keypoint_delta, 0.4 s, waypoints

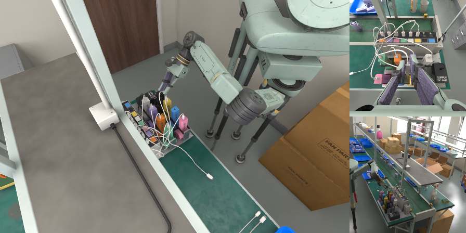R -45 634 600, -52 77 -38, -59 1 81, 11. Base. Camera 928, 0 82 57, 100 0 0

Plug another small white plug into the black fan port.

R453555567480486501493485483 B500500500
